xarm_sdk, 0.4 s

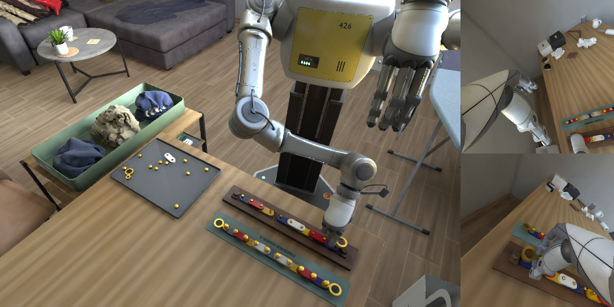R 538 177 63, 2 7 -100, 96 -28 0, 1, tips 18 40 123, 19 66 124, 7 48 68, -12 47 60. L 581 131 582, 0 0 -100, -100 0 0, 104, tips 9 10 133, 25 -112 135, 6 -113 135, -11 -113 131. Base. Camera 1056 45 863, -66 -27 -71, -37 93 -1
right.set_servo_cartesian([538.2, 177.3, 62.9, -180.0, -4.1, 73.9])
right.set_gripper_position(9)
right.move_thumb(17.9, 39.9, 122.5)
right.move_index(19.0, 65.8, 123.6)
right.move_middle(7.1, 48.5, 67.7)
right.move_ring(-11.6, 46.9, 60.1)
left.set_servo_cartesian([580.5, 130.5, 581.8, 179.9, 0.0, -90.0])
left.set_gripper_position(850)
left.move_thumb(8.8, 10.0, 133.1)
left.move_index(24.9, -112.4, 134.9)
left.move_middle(6.5, -112.6, 135.3)
left.move_ring(-11.3, -113.2, 131.3)
base.move(0.0, 0.0, 0.0)

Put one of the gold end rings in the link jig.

right.set_servo_cartesian([543.4, 198.9, 56.8, -180.2, -5.1, 75.9])
right.set_gripper_position(0)
right.move_thumb(18.9, 55.2, 116.0)
right.move_index(21.4, 50.8, 116.5)
right.move_middle(7.1, 48.0, 68.1)
right.move_ring(-11.1, 46.2, 60.2)
left.set_servo_cartesian([580.6, 130.2, 581.7, 179.9, 0.0, -90.0])
